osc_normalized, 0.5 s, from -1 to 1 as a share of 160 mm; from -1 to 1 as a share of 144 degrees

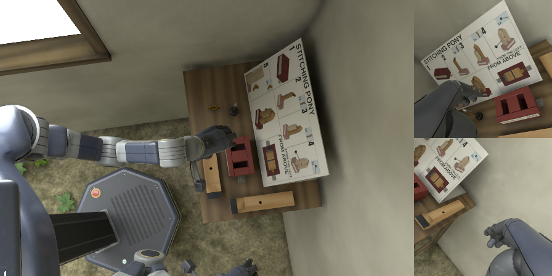R 388 -306 1060, 0 0 -100, 100 0 0, 93, tips 15 -12 123, 19 106 124, 4 85 123, -13 95 123, -28 100 105. L 494 25 1044, 0 0 -100, -100 0 0, 96, tips 15 12 123, 21 -106 124, 4 -106 125, -13 -107 122, -28 -104 102. Base. Camera 405 -114 2169, 7 16 -98, 90 -43 0

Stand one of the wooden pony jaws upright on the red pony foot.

[0.001, 0.002, -0.001, 0.000, 0.000, 0.000, -0.50, 0.000, 0.000, 0.000, -0.010, 0.000, 0.000, 0.013, -0.112, -0.203, 0.012, -0.195, -0.284, 0.035, -0.268, -0.283, 0.000, 0.000, 0.000, 0.000, 0.000, 0.000, -1.00, 0.000, 0.000, 0.000, 0.000, 0.000, 0.000, 0.000, 0.000, 0.000, 0.000, 0.000, 0.000, 0.000, 0.000, 0.000, 0.000, 0.000, 0.000]
